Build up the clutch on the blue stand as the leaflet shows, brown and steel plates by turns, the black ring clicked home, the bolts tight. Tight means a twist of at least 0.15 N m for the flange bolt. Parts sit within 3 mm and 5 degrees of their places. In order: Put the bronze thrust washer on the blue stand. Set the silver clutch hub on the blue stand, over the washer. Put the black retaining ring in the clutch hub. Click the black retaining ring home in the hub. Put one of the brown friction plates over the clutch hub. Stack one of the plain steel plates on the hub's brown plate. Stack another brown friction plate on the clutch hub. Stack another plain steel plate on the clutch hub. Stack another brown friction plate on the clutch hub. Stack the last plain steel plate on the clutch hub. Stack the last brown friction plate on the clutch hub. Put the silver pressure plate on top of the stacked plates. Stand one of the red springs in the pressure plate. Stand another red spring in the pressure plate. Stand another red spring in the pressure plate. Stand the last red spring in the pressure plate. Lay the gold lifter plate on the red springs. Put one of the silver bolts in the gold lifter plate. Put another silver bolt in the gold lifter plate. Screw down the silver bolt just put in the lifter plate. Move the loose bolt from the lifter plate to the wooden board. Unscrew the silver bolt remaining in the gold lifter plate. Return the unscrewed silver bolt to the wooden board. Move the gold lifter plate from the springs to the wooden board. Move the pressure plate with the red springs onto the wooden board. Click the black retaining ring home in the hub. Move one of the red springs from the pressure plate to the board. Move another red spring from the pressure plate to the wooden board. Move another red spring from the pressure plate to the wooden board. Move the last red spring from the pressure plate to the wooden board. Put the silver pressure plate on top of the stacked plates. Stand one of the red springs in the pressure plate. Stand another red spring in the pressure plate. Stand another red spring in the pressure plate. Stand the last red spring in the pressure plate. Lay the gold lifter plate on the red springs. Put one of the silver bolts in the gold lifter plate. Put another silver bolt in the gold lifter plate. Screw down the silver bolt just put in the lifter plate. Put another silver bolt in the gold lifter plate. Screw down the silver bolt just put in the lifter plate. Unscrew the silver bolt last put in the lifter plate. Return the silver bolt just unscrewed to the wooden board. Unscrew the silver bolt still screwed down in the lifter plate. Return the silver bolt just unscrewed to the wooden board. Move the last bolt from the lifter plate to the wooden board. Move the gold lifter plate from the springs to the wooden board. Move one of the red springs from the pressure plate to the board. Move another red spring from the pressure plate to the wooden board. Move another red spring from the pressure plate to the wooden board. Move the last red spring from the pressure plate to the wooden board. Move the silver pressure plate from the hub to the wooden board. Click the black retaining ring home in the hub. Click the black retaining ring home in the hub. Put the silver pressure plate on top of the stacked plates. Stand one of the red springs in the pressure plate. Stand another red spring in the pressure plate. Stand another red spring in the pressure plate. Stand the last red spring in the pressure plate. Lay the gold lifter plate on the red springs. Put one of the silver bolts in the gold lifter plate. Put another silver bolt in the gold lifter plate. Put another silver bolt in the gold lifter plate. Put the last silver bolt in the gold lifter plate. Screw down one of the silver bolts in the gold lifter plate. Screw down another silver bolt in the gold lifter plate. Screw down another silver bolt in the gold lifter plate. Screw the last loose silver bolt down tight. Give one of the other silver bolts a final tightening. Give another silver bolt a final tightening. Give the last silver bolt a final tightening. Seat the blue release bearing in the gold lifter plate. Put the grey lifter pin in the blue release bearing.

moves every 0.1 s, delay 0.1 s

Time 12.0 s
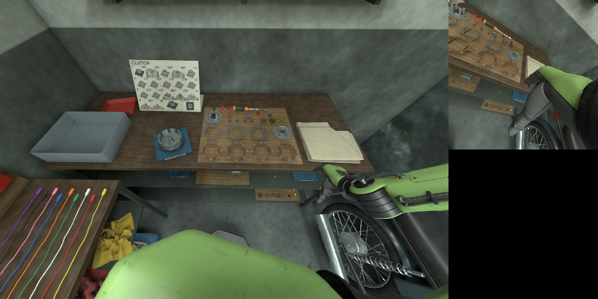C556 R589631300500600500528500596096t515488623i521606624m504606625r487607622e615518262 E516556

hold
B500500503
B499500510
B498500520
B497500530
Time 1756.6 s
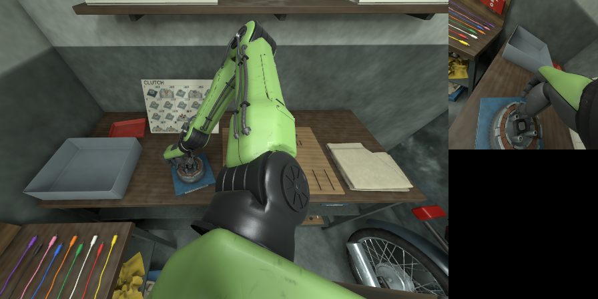C552 R454640334498600498403499522009t515530624i515564625m506543574r490540566e521536354 E434552

R513506503502512499500
R510505503501509499500
R507504502501506499500
R505502501501503499500
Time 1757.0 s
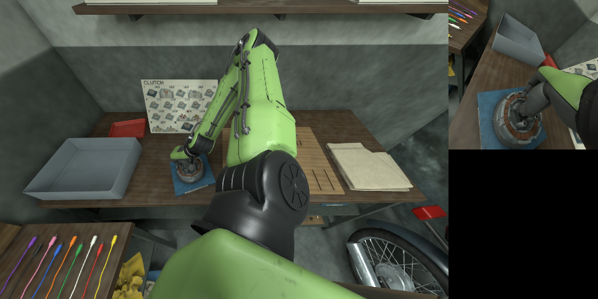C552 R459642335499600500407499538009t515530624i515564625m506543574r490540566e523539355 E434552

R502501500
R501501500500501500500
hold
R500500500
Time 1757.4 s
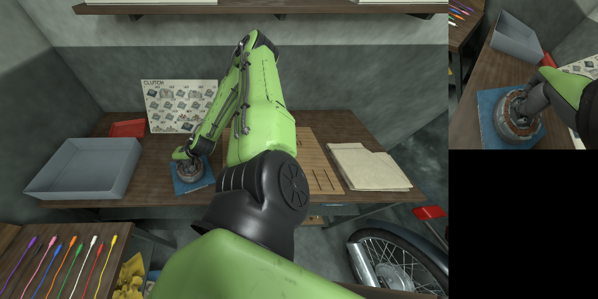C552 R460643335499600501408499540009t515530624i515564625m506543574r490540566e524540355 E434552

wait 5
R499500499500499500500
hold
hold
hold
R500502500
R500508500e499508500
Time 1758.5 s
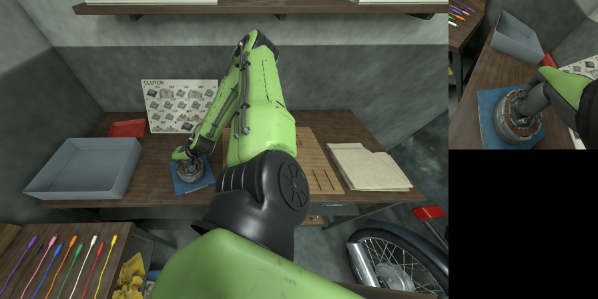C552 R460643335499600501408499539009t515530624i515564625m506543574r490540566e524540355 E434552

R500514499e498513500
R500515499e498514500
R500509500e499509500
R500503500
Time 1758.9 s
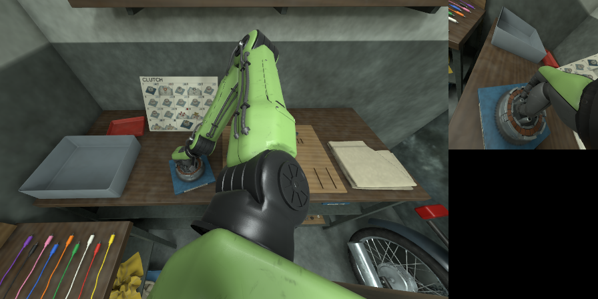C552 R460643335499600501408499539009t515530624i515564625m506543574r490540566e523540355 E434552

hold
hold
hold
Rt500505500i500496500
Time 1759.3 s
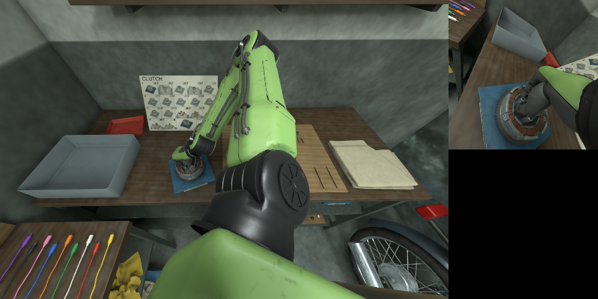C552 R460643335499600501408499539009t515530624i515564625m506543574r490540566e524540355 E434552

hold
hold
Rt500504500i501496500
Rt500504500i501496500
Rt500504500i501496500
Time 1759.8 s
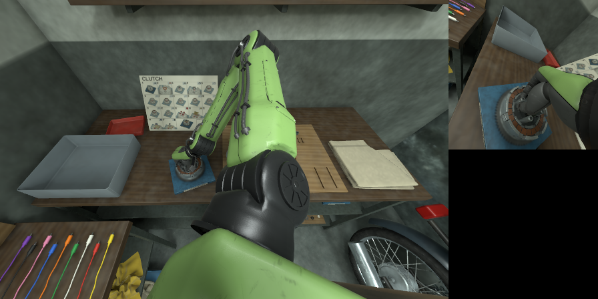C552 R460643335499600501408499539002t515535624i516560625m506543574r490540566e524540355 E434552

Rt501507498i501493498
Rt502520492i503481492m500500498r500501498
Rt504532484i506470483m501500497r500500497
Rt504534482i506468481
Rt505534482i506468482m500500497r500500497
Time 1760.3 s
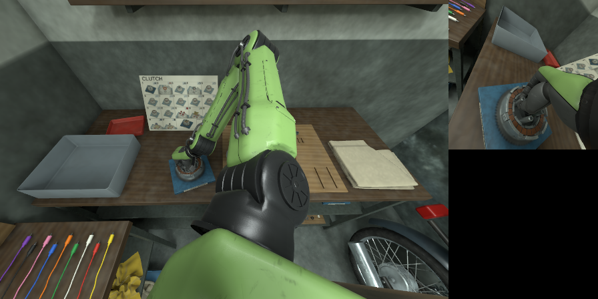C552 R460643335499600501408499539000t514537624i516556625m506543572r490540564e524540355 E434552

Rt507534482m500500497r500500497
Rm500500497
Rm500500497r500500497
hold
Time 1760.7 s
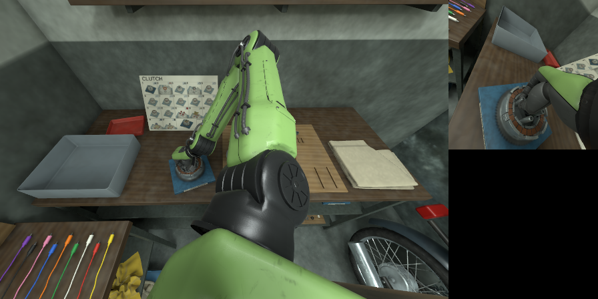C552 R460643335499600501408499539000t513538624i517556625m507543568r490540561e524540355 E434552

Rt508533482m500500497r500501497
hold
R499500500t509533482m500500497r500501498
R499499500
R500498500
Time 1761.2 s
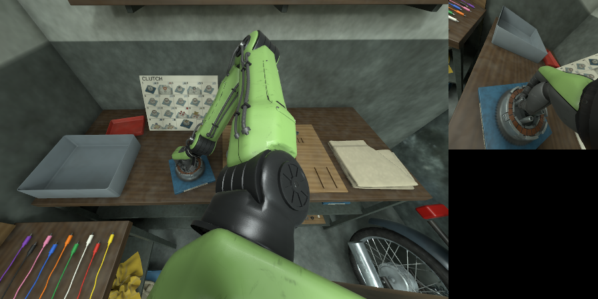C552 R460643335499600501408499539000t513538623i517556625m507543565r490541557e524540355 E434552

Rm500501499r500501499
hold
hold
hold
hold
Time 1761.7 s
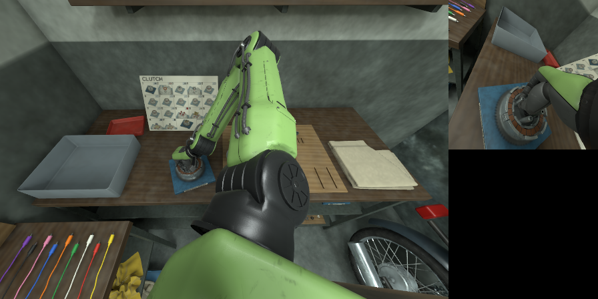C552 R460643335499600501408499539000t514538623i517556625m507544563r490543556e525541355 E434552

Rt509533482r500501500
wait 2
R499498499
R499497499t510534482
hold
R500497498
hold
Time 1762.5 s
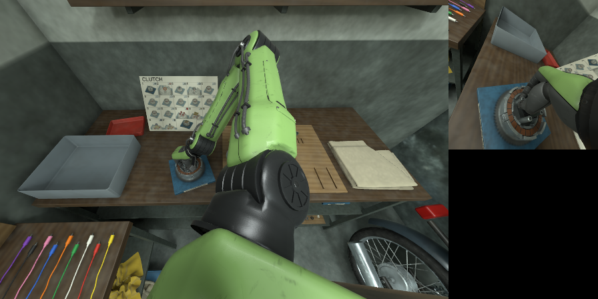C552 R460643335499600501408499539000t514538624i517557625m507544563r490543556e524540355 E434552

hold
R499499499
Rt502528485
Rt495518490i506471483
